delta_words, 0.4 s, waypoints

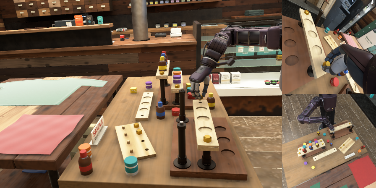R 213 338 867, 0 100 -1, -86 -1 -50, 15, tips 13 24 104, 20 50 105, 5 53 106, -8 35 47, -18 35 43. Base. Camera 477, -2 34 94, 100 7 0

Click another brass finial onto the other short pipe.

R right 1 down 5 tipaway 0 close 14t500517494i499493497m500491496r499501499l501499501 B500500500
